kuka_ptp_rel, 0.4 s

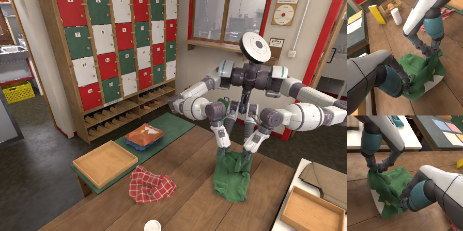R joints 101 34 -57 97 71 -89 27, 767 -67 172, -29 -2 -96, 83 50 -26, 0, tips 21 46 154, 30 65 156, 6 64 154. L joints 123 42 -88 103 80 -72 47, 748 69 173, -29 -3 -96, -91 32 26, 0, tips 22 -46 154, 29 -66 155, 6 -67 154. Torso joints 344. Base. Camera 1667 -10 902, -80 -32 -51, -38 93 2

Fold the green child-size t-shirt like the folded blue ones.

R: PTP_REL {A1 2.75, A2 -7.09, A3 -1.05, A4 -17.15, A5 1.13, A6 0.46, A7 -8.13}
L: PTP_REL {A1 -0.97, A2 -4.80, A3 -0.17, A4 -13.54, A5 5.34, A6 0.28, A7 -9.39}
L: GRIP(0.0)
